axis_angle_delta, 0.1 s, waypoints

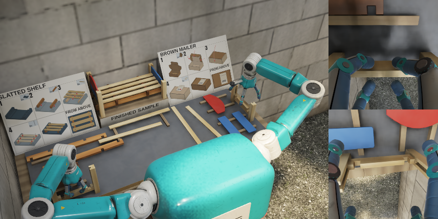R 464 -464 157, 18 -8 -98, 67 -72 18, 126, tips 0 -73 123, 72 0 123, 0 72 123, -72 0 123. L 301 448 88, 0 -1 -100, 72 -70 0, 37, tips 0 25 123, 26 0 123, 0 -25 123, -25 0 123. Base. Camera -669 468 1293, 69 -30 -66, -41 -91 -2

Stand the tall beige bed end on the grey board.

right position: 0.0 0.0 0.0; rotation: 0.52 -0.65 -0.55 0.3; middle: 0.0 0.0 0.0
left position: -0.1 -0.1 -1.1; rotation: 0.45 -0.55 -0.70 0.7; gripper: 3.8; index: 0.1 0.0 0.0; middle: 0.0 0.0 0.0; ring: 0.0 0.0 0.0
base: 0.0 0.0 -0.1
